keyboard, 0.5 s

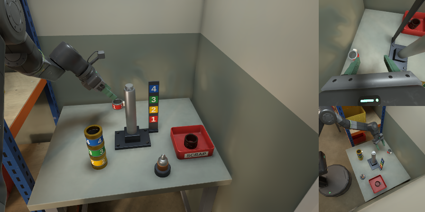R -190 448 752, 53 80 28, 47 -1 -88, 72. Base. Camera 605, 1 56 83, 100 -3 0

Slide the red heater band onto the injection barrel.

> a31 f89 w62 i8 q19 l10
